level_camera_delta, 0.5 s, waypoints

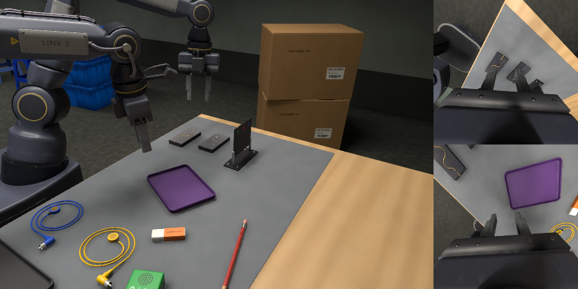R -165 343 647, 8 99 7, 40 3 -92, 40. L -51 319 886, -4 99 -12, 100 3 -4, 40. Camera 1240, 0 48 88, 100 -1 0

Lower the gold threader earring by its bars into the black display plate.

R537538639502433491500 L497563513492560499500
